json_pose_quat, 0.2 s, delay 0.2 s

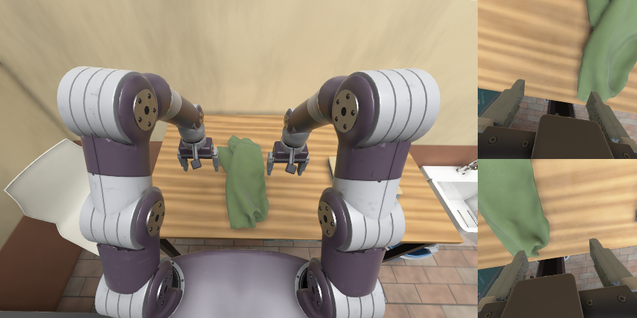R 412 -149 1020, -1 0 -100, 0 -100 0, 92. L 424 135 1022, -1 0 -100, 0 -100 0, 94. Base. Camera 17 1 1605, 60 1 -80, 1 -100 0
{"right": {"position": [0.412, -0.149, 1.020], "rotation": [0.001, 1.000, 0.001, -0.006], "gripper": 0.092}, "left": {"position": [0.424, 0.135, 1.022], "rotation": [0.001, 1.000, 0.000, -0.003], "gripper": 0.094}, "base": [0.000, 0.000, 0.000]}

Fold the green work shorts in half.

{"right": {"position": [0.408, -0.149, 1.022], "rotation": [0.001, 1.000, 0.001, -0.004]}, "left": {"position": [0.421, 0.134, 1.023], "rotation": [0.001, 1.000, 0.001, -0.001]}, "base": [0.036, 0.000, 0.000]}
